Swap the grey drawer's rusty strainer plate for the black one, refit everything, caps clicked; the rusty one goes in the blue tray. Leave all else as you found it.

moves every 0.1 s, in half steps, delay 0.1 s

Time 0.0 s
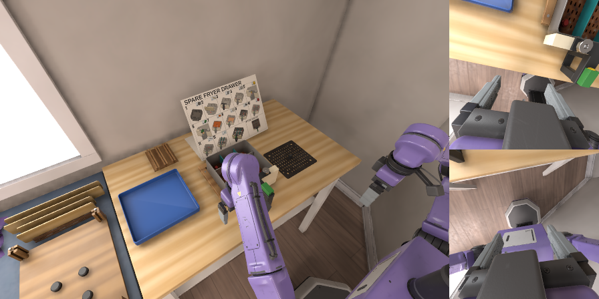C546 R610642341499600500582501557094e681629359 L506659335500600500582500557094e529637262

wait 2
R499500502502502501500
R498502508504506502500
R495504513506510501500
R492506519510514503500
R492508523512518502500
R490508528515524506500
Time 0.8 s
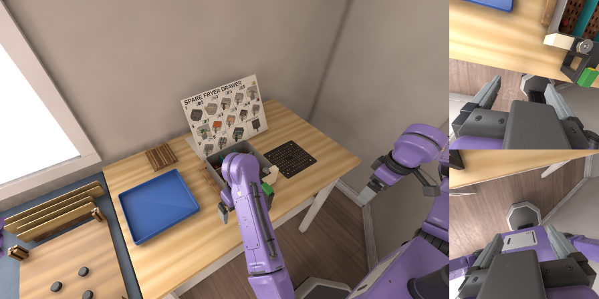C546 R609643344498600504586499551094e681629359 L506659335500600500582500557094e529637262

R488508536517528507500
R487508543520532508500
R486508549524534510500
R484508552527538512500
R484506557530542516500e500506509
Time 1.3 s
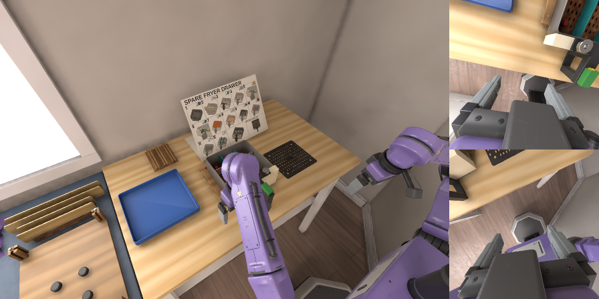C546 R606645353495598519595499530094e682629359 L506659335500600500582500557094e529637262

R481502562531544519500
R481498567533546524500
R481496571535548528500
R482490572538548531500
R482484574540548537500
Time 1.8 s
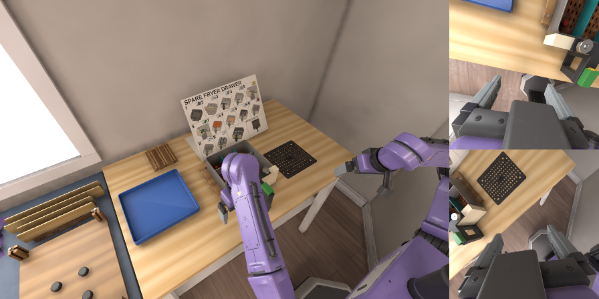C546 R602645367491589545599512496094e681630361 L506659335500600500582500557094e529637262

R482478574541548542500
R479472575543548547500
R480466573545546553500
R478458568546542558500
R479450561548536564500
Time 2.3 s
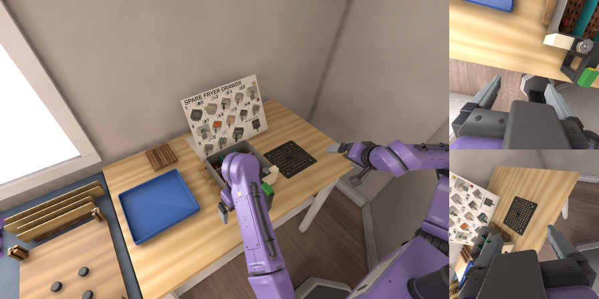C546 R598640382487568572585545472094e682631362 L506659335500600500582500557094e529637262

R477444553550530569500e506504505
R476438546550524573500e507502504
R474432536548516577500e504502505
R472428524546508581500e505506507
R469426511547498583500e504508509
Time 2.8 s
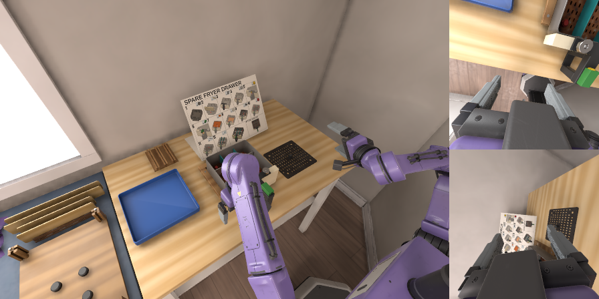C546 R592626394480524595537592485094e682632364 L506659335500600500582500557094e529637262

R470424498546488585500e504508509
R468424483544478584500e506506510
R466428466543466581500e506506510
R463432451540456578500e504508509
R462440435538446574500e504508509
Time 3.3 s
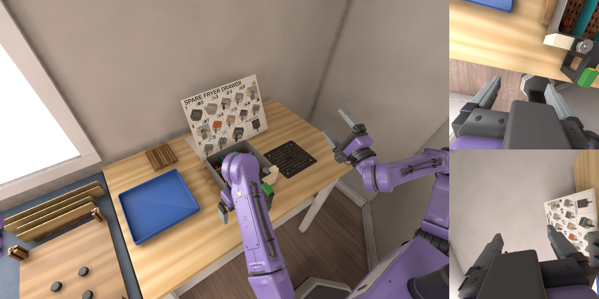C546 R585609392467474591474595518094e683633366 L506659335500600500582500557094e529637262

R463448420535434570500e504508509
R465454403535424563500e508508511
R469450378545414551500e515510510
R481436355570422526500e529510509
R500428349602452499500e548512503
